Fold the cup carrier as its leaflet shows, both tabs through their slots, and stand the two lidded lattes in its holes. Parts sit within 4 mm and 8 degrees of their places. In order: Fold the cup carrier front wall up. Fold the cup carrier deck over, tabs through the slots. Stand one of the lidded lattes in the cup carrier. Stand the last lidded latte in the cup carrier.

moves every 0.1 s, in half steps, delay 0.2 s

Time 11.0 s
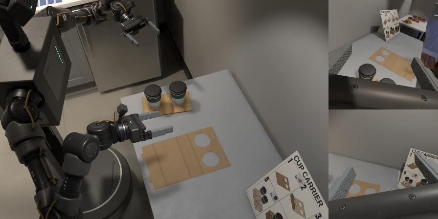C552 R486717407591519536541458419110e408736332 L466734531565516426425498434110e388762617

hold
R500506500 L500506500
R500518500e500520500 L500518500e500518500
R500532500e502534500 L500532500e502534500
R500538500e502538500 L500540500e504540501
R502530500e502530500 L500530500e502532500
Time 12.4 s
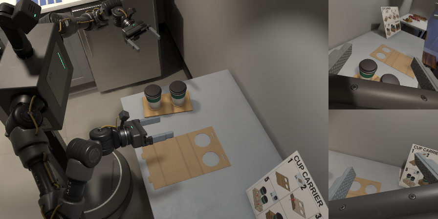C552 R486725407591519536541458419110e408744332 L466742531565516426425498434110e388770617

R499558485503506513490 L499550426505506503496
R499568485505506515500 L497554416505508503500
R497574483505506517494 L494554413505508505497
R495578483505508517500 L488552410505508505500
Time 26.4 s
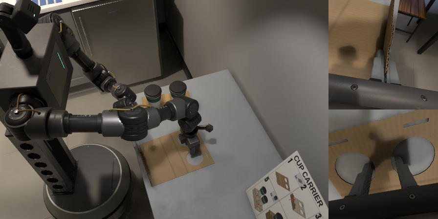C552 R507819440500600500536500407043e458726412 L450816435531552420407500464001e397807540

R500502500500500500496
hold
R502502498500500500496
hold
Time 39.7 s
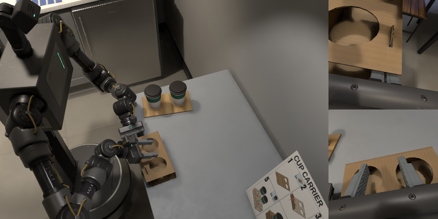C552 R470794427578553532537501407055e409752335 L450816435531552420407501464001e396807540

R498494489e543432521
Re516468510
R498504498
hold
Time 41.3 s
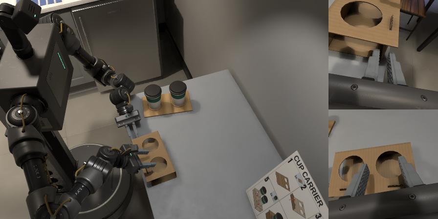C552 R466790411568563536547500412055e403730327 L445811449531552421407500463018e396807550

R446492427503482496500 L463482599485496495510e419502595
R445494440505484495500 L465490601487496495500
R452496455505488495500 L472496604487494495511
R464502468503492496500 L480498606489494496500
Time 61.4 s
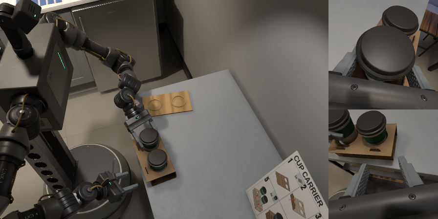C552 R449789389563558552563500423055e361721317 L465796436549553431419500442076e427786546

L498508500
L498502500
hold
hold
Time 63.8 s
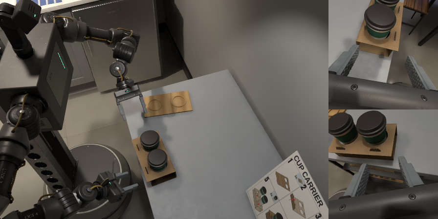C552 R449788389563558552563500423055e361721317 L449785463531561427408500461086e436768568

hold
hold
hold
hold
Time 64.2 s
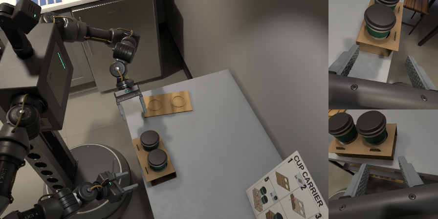C552 R449788389563558552563500423055e361721317 L449785463531561427408500461086e436768568

done
